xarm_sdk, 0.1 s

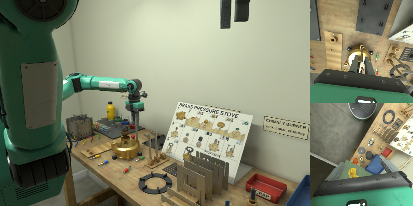R 402 -533 602, 0 0 -100, 65 76 0, 110. L 589 209 163, -2 -1 -100, 15 -99 0, 20. Base. Camera 36 -802 548, 55 80 -23, 82 -57 -4
right.set_servo_cartesian([401.7, -532.5, 601.9, -180.0, 0.1, 139.6])
right.set_gripper_position(850)
left.set_servo_cartesian([588.6, 209.0, 163.2, 179.7, 1.4, 8.5])
left.set_gripper_position(152)
base.move(0.0, 0.0, 0.0)

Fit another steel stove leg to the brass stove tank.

right.set_servo_cartesian([401.7, -532.4, 601.9, -180.0, 0.1, 139.6])
left.set_servo_cartesian([588.8, 208.9, 170.4, 179.7, 1.4, 8.5])
base.move(0.1, 0.0, 0.0)
